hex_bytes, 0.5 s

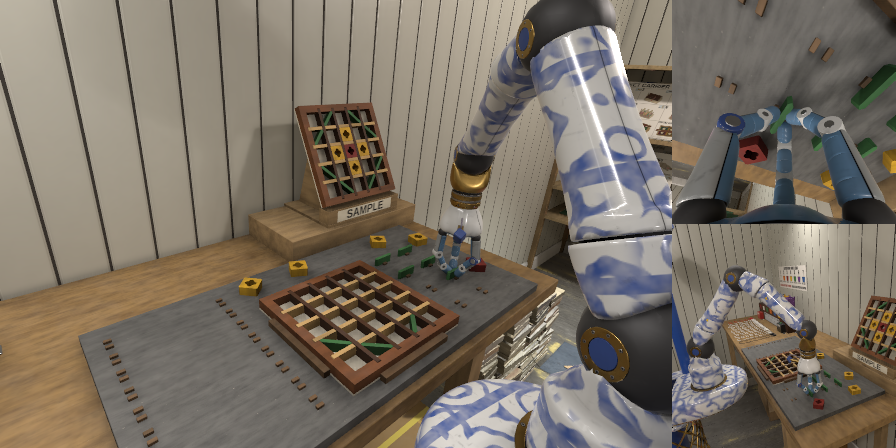R 275 412 744, 0 100 -1, -65 0 76, 8, tips 0 -14 147, 7 6 146, -11 7 146. Base. Camera 452, 2 39 92, 100 -4 0

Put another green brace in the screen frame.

8FC7E35F782480A6BDFFF8008437DD7CB7B87CE8297C57D4800800800
